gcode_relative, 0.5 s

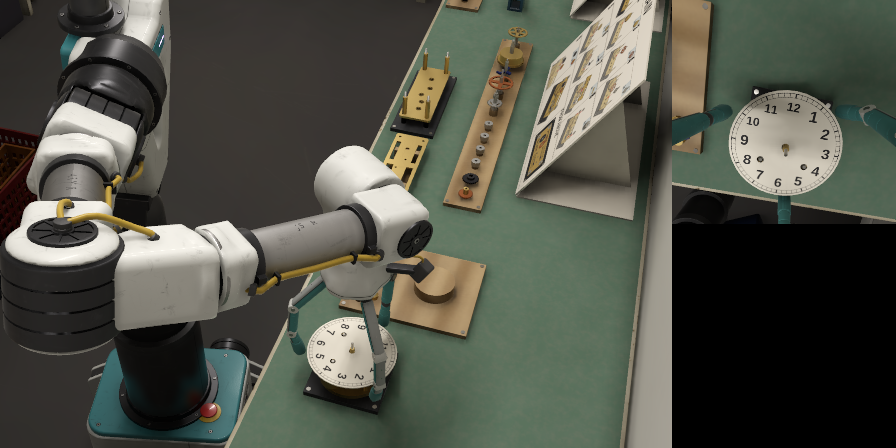R 379 -309 46, 0 1 -100, -55 -83 -1, 128, tips 0 -71 199, 61 35 200, -60 35 200. Camera 407 -1067 983, -5 73 -68, 100 7 0

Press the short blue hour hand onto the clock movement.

G91 G1 X0.2 Y0.2 Z42.1 A-0.4 B0.1 C0.0 S128.1
